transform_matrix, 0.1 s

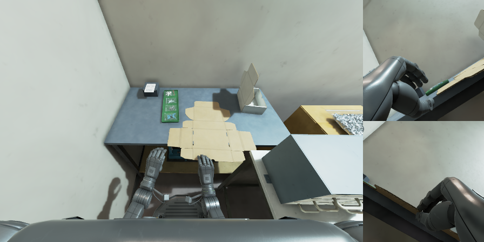R 344 -100 7, 94 8 -34, 34 4 94, 0, tips 15 39 124, 19 52 125, 4 52 124, -13 51 122, -28 50 109. L 357 99 28, 86 -26 -44, -42 12 -90, 31, tips 15 -24 124, 21 -70 125, 4 -70 125, -12 -71 122, -28 -73 109. Base. Head 0 50. Camera 64 1 664, 64 0 -76, 0 -100 0
right matrix: -0.089 0.336 0.938 0.344 0.996 0.037 0.082 -0.100 -0.007 0.941 -0.338 0.007; gripper: 0.000; thumb: 0.015 0.039 0.124; index: 0.019 0.052 0.125; middle: 0.004 0.052 0.124; ring: -0.013 0.051 0.122; little: -0.028 0.050 0.109
left matrix: -0.284 -0.423 0.861 0.357 -0.959 0.124 -0.255 0.099 0.002 -0.898 -0.441 0.028; gripper: 0.031; thumb: 0.015 -0.024 0.124; index: 0.021 -0.070 0.125; middle: 0.004 -0.070 0.125; ring: -0.012 -0.071 0.122; little: -0.028 -0.073 0.109
base: 0.000 0.000 0.000
head: 0.000 0.872

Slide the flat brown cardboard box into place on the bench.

right matrix: -0.089 0.342 0.936 0.342 0.996 0.031 0.084 -0.099 -0.001 0.939 -0.343 0.006; thumb: 0.019 0.071 0.108; index: 0.019 0.034 0.117; middle: 0.004 0.046 0.122; ring: -0.012 0.045 0.120; little: -0.027 0.050 0.109
left matrix: -0.284 -0.423 0.860 0.357 -0.959 0.125 -0.255 0.099 0.001 -0.897 -0.441 0.028; index: 0.021 -0.069 0.125; little: -0.028 -0.072 0.109
